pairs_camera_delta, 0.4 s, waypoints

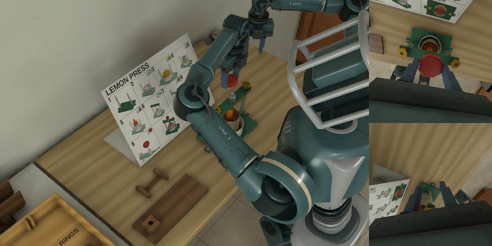R 250 -266 1539, -1 69 73, 100 1 0, 42. L 151 -143 1402, 0 68 73, 65 -56 52, 52. Base. Camera 2033, 1 -68 -73

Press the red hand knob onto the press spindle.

R: position x=+0 y=+0 z=+0 | L: position x=+9 y=+11 z=+3 rotation rx=+0.0 ry=+0.0 rz=+0.0 grip=-10 | base forward=+0 left=+0 turn_left=+0.0
